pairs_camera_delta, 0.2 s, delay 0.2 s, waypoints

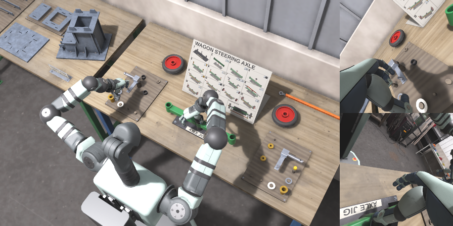R 103 44 1873, 11 50 86, -99 14 4, 66, tips 20 -5 104, 20 73 106, 5 74 106, -9 34 55. L -235 -105 1981, 11 51 85, -54 75 -38, 33, tips 13 -8 92, 13 -70 93, 5 -37 62, -8 -34 55. Base. Camera 1743, -11 -50 -86

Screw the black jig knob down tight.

R: position x=-8 y=-24 z=+16 rotation rx=+0.3 ry=+0.3 rz=+1.0 grip=-14 thumb thumb_x=-3 thumb_y=+15 thumb_z=+1 index index_x=+0 index_y=+0 index_z=+0 middle middle_x=+0 middle_y=+0 middle_z=+0 ring ring_x=+0 ring_y=+0 ring_z=+0 | L: position x=+1 y=+0 z=-1 rotation rx=+0.1 ry=+0.4 rz=+0.8 grip=+1 thumb thumb_x=+0 thumb_y=+0 thumb_z=+0 index index_x=+0 index_y=+0 index_z=+0 middle middle_x=+0 middle_y=+0 middle_z=+0 ring ring_x=+0 ring_y=+0 ring_z=+0 | base forward=+0 left=+0 turn_left=+0.0
